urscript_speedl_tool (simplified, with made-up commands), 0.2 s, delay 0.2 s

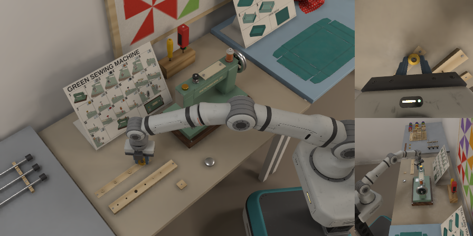R -139 1279 762, 1 100 0, 100 -1 -8, 32. Base. Camera 2079, 0 79 61, 100 0 0

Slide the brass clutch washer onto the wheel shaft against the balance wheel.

speedl(in_tool([0.026, 0.078, -0.124, 0.01, -0.31, -0.23]), a=5)
rq_move(254)
set_base([0.000, 0.000, 0.00])
